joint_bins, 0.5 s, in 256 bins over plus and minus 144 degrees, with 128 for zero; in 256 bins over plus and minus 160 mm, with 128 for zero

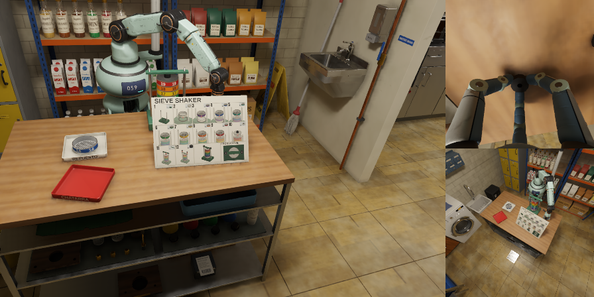R joints -25 61 67 -3 48 -88, 563 267 20, -1 0 -100, -42 91 0, 25, tips 0 -21 146, 18 11 146, -18 10 147. Torso joints 309. Base. Camera 1791 -581 879, -66 49 -57, 55 83 8

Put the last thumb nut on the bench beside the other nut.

128 128 128 128 128 128 57 128 113 133 144 137 134 113 137 134 128 128 128 128
